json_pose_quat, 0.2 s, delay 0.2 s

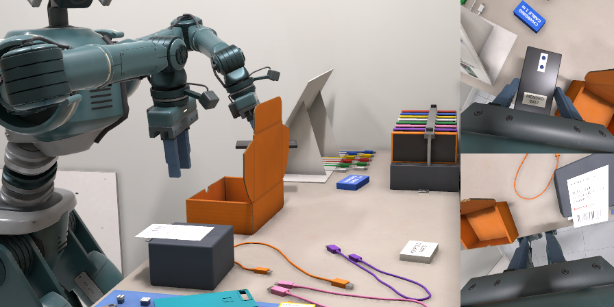R 318 -194 162, 4 16 -99, -21 -96 -16, 35. L 424 250 131, 38 3 -92, 10 -100 1, 71. Base. Camera 616 -1458 432, -16 97 -19, 99 15 -3
{"right": {"position": [0.318, -0.194, 0.162], "rotation": [0.080, -0.991, 0.108, -0.011], "gripper": 0.035}, "left": {"position": [0.424, 0.250, 0.131], "rotation": [0.006, -0.980, -0.048, -0.194], "gripper": 0.071}, "base": [0.000, 0.000, 0.000]}

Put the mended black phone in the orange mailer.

{"right": {"position": [0.318, -0.194, 0.161]}, "left": {"position": [0.387, 0.173, 0.129], "rotation": [0.073, -0.904, -0.382, -0.176], "gripper": 0.061}}
